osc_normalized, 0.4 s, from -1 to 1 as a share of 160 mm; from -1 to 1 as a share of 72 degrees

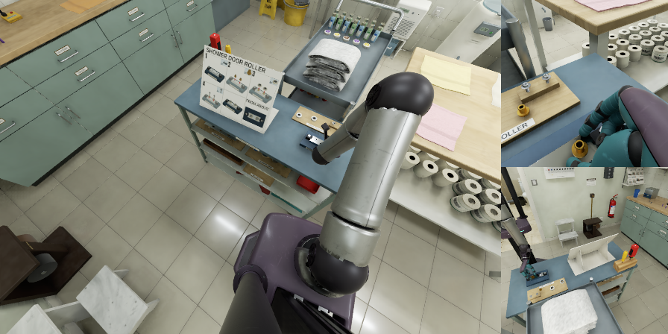R 599 28 829, 54 29 -79, 47 -88 0, 15, tips 16 26 124, 15 68 125, 6 43 73, -10 41 65, -21 39 59. Base. Camera -1 178 1580, 41 17 -90, 39 -92 0

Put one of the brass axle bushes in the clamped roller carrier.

[0.104, 0.008, 0.086, 0.009, -0.014, 0.000, 0.86, 0.005, 0.033, -0.006, 0.003, -0.015, -0.006, 0.003, -0.001, -0.032, -0.003, 0.002, -0.029, 0.002, 0.005, -0.023, 0.000, 0.000, 0.000]
